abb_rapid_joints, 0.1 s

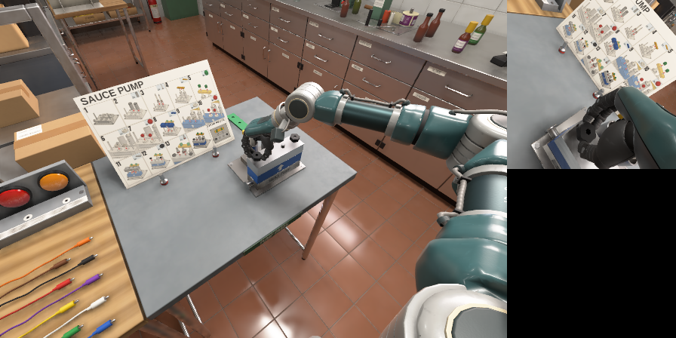R joints 80 66 -88 100 89 -46 -7, 559 -230 991, 0 1 -100, 78 63 1, 25, tips 15 27 124, 24 66 126, 6 66 125, -10 42 57, -21 41 52. Torso joints 752. Base. Head -23 49. Camera 125 -35 1471, 61 -26 -75, -39 -92 0
MoveAbsJ [79.8,66.5,-88.2,100.4,89.5,-46.2,-7.1], vmax, fine, tool0;
g_MoveTo 24.6;
Set_thumb [14.7,26.6,124.3];
Set_index [24.0,66.5,125.8];
Set_middle [5.9,66.1,125.3];
Set_ring [-10.1,42.0,57.3];
Set_little [-21.3,40.9,52.0];
Set_torso [752.2];
Set_base [0.0,0.0,0.0];
Set_head [-23.0,48.7];

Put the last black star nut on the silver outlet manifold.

MoveAbsJ [80.4,66.8,-89.6,106.9,68.4,-49.0,27.6], vmax, fine, tool0;
g_MoveTo 9.8;
Set_thumb [16.7,35.3,122.4];
Set_index [22.9,60.4,123.8];
Set_middle [5.9,62.1,124.3];
Set_ring [-10.2,41.9,58.2];
Set_little [-20.8,40.8,53.1];
Set_base [0.0,-0.1,0.0];
Set_head [-23.0,48.6];
